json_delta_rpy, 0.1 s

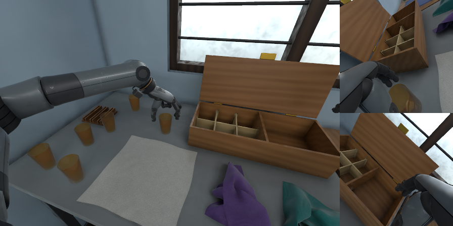R 529 -320 227, -1 0 -100, 99 17 -1, 96, tips 17 -13 122, 29 106 123, 6 107 125, -18 107 121. L 608 192 79, 0 1 -100, -51 86 1, 78, tips 17 1 124, 28 -94 124, 6 -94 125, -13 -40 66. Base. Head 17 34. Camera 135 26 440, 79 24 -56, 30 -96 0

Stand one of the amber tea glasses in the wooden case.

{"left": {"grip": 0.78, "thumb": {"thumb_x": -0.1, "thumb_y": -1.3, "thumb_z": 0.0}, "index": {"index_x": 0.0, "index_y": 5.7, "index_z": 1.0}, "middle": {"middle_x": 0.0, "middle_y": 2.8, "middle_z": 0.0}}}
